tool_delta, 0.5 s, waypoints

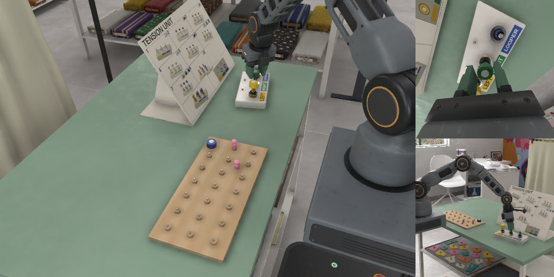R 136 615 1102, -7 98 19, 93 -1 36, 35. Base. Camera 701, -3 63 77, 100 4 0

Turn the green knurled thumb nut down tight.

R502501505500478497499 B500500500
